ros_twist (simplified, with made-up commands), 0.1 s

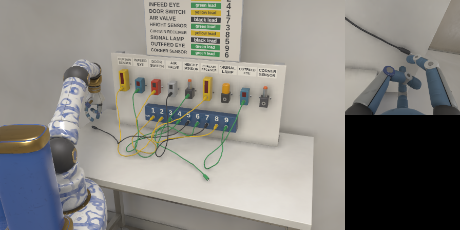R 696 36 56, 6 7 -100, 62 78 10, 28, tips 0 29 102, 16 9 147, -16 9 147. Base. Camera -886 -385 781, 91 2 -41, 1 -100 -2

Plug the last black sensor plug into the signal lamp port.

twist: {linear: {x: -0.046, y: -0.017, z: -0.076}, angular: {x: -0.02, y: 0.00, z: 0.11}}
gripper: {position: 0.028}
thumb: {thumb_x: 0.000, thumb_y: 0.000, thumb_z: 0.000}
index: {index_x: 0.000, index_y: 0.000, index_z: 0.000}
middle: {middle_x: 0.000, middle_y: 0.000, middle_z: 0.000}
cmd_vel: {linear: {x: 0.000, y: 0.000}, angular: {z: 0.00}}
